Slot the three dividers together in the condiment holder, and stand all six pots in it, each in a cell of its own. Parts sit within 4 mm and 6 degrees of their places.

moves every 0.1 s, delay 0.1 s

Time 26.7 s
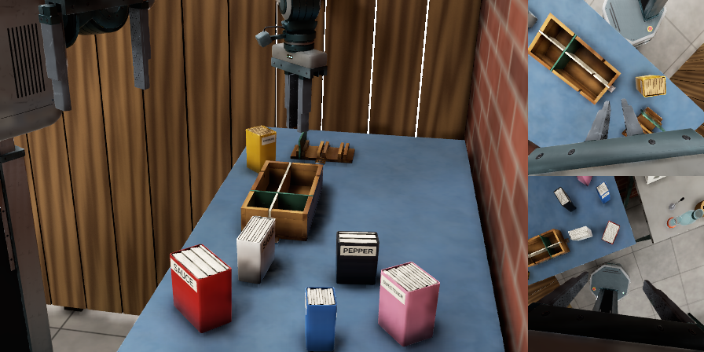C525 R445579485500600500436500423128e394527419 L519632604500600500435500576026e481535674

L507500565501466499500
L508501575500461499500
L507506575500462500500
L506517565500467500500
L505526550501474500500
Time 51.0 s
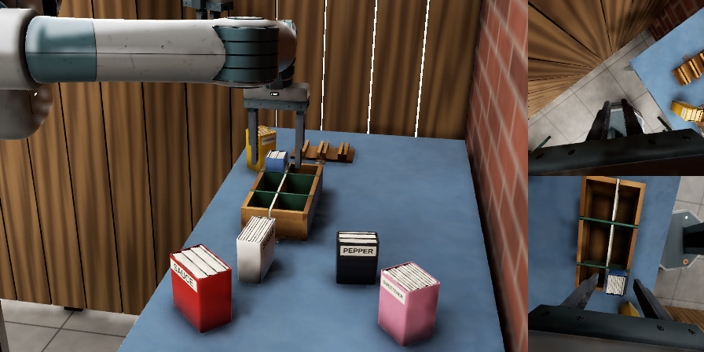C525 R507646586500600500402500518082e494566502 L464614683500600500579500439026e394506708

R491466526500519500500e499477527
R487470542500531500500e497477541
R483480554500539500500e495485554
R482490557500541500500
R482497555500539500500
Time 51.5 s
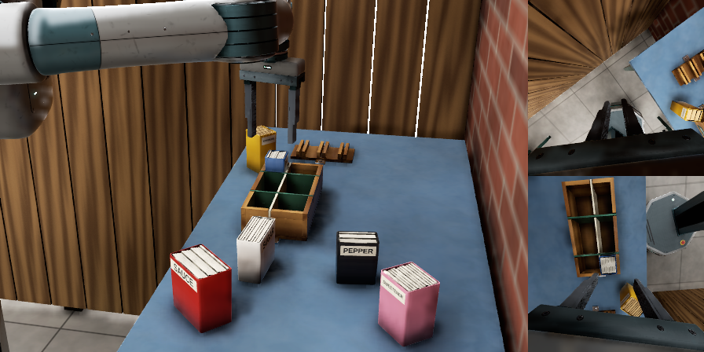C525 R503635600500600500414500550082e493559518 L464614684500600500579500439026e394505708

R485499548500532499500
R487500538500523499500
R491500526500514499500
hold
R498500505
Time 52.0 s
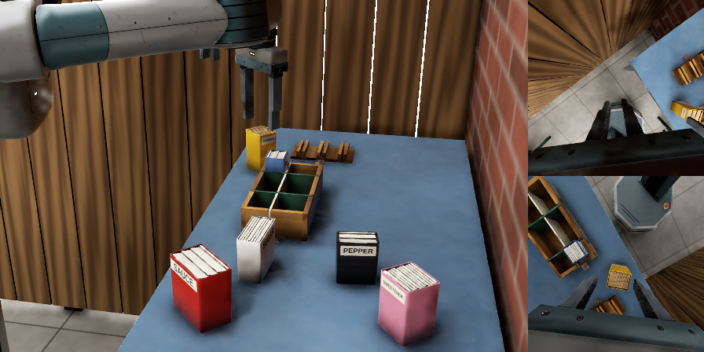C525 R498634617500600499438501579082e489559534 L464614684500600500579500439026e394505708

R499500500501500500500
hold
hold
R499506500
R500512500
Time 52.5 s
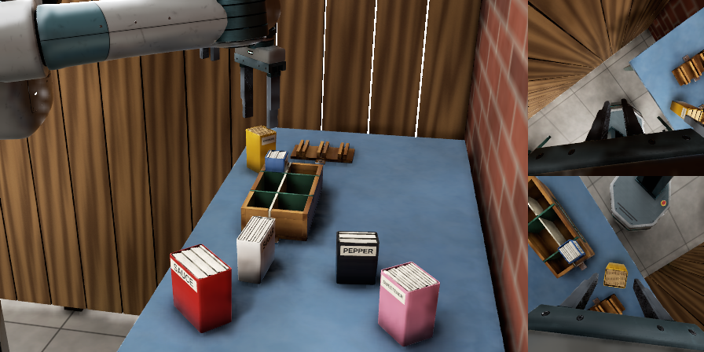C525 R497634618500600500439500579082e489559534 L464614684500600500579500439026e394505708

R500518500
R500520499
R500518499
R500514499
R499508499
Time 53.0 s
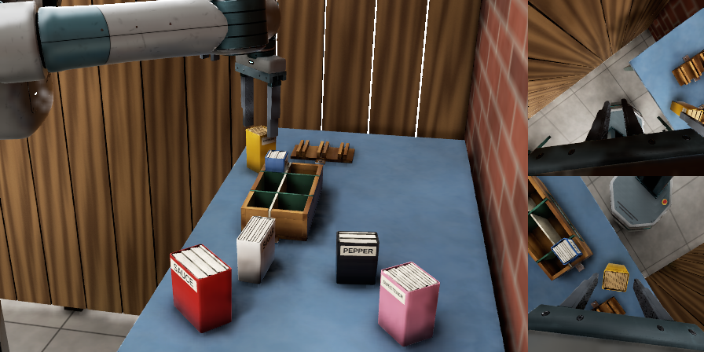C525 R498640618500600500439500579082e489562534 L464614684500600500579500439026e394505708

hold
hold
hold
R499501499500499500469
hold
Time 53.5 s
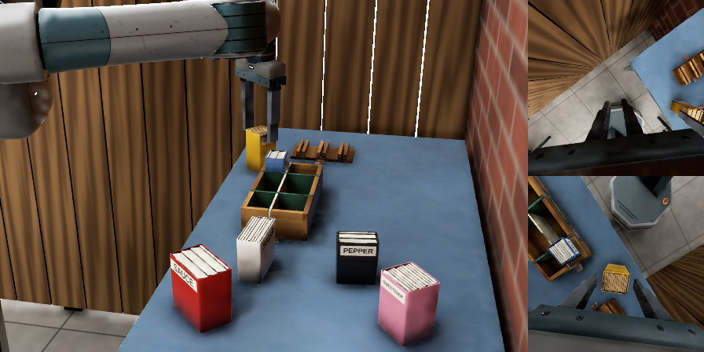C525 R498642618500600500439500579081e489564534 L464614684500600500579500439026e394505708

hold
R499500499
R499498499
R499487499
R499473499
R500454498
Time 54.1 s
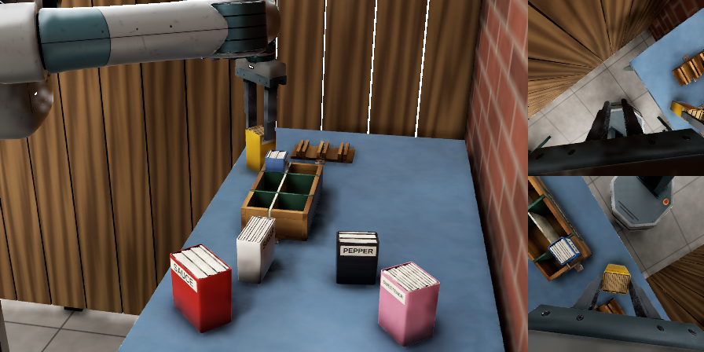C525 R498640618500600500438500579058e489562534 L464614684500600500579500439026e394505708

R501439496
R503429493501494500500
R506425488500488500500
R512428478500481500500
R519435468500477500500
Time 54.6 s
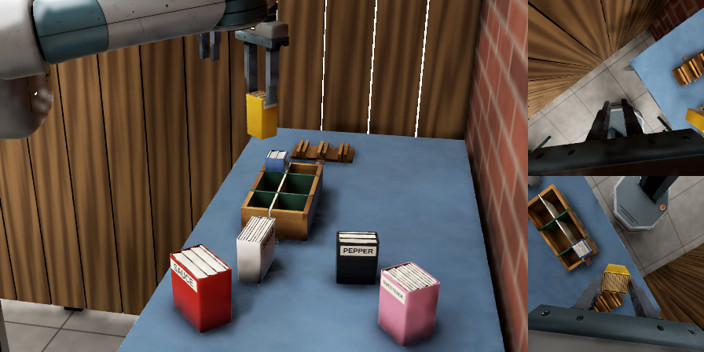C525 R499614616500600500432500574058e488546530 L464614684500600500579500439026e394505708

R528450455500474500500
R535467445500473500500
R539488438500473500500
R539506438500473500500
R533529446499474500500
